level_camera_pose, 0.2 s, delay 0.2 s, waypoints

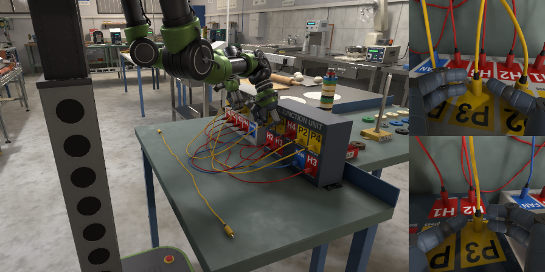R 225 356 972, 9 97 21, -48 -14 87, 24, tips 0 -21 129, 12 20 131, -12 20 131. L 136 356 1193, 21 97 -8, -27 14 95, 24, tips 0 21 130, 12 -20 130, -12 -20 131. Base. Camera 1280, 0 37 93, 100 1 0
R556589493509597521452486587024t500500500i500500500m500500500 L534589548521597492473514595024t500500500i500500500m500500500 B500500500

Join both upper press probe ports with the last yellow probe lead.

R549584483511597522472482594025 L521584546520598497452512587025t500501500 B501500500
